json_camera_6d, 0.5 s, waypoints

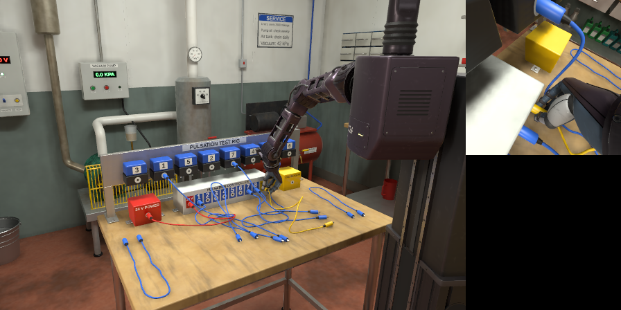R 142 143 1452, -46 82 34, 80 22 56, 7, tips 11 27 104, 18 47 106, 0 46 106, -11 41 102, -25 41 92. Base. Camera 1414, 0 -96 -28
{"arm": {"position": [0.142, 0.143, 1.452], "rotation": [-0.383, -0.526, 0.760, 0.801, 0.222, 0.556], "gripper": 0.007, "thumb": [0.011, 0.027, 0.104], "index": [0.018, 0.047, 0.106], "middle": [0.000, 0.046, 0.106], "ring": [-0.011, 0.041, 0.102], "little": [-0.025, 0.041, 0.092]}, "base": [0.000, 0.000, 0.000]}

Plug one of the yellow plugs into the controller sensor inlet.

{"arm": {"position": [0.142, 0.145, 1.453], "rotation": [-0.382, -0.527, 0.759, 0.799, 0.224, 0.558], "gripper": 0.000, "thumb": [0.018, 0.068, 0.081], "index": [0.015, 0.022, 0.093], "middle": [0.004, 0.034, 0.100], "ring": [-0.010, 0.036, 0.099], "little": [-0.024, 0.040, 0.092]}, "base": [0.000, 0.000, 0.001]}
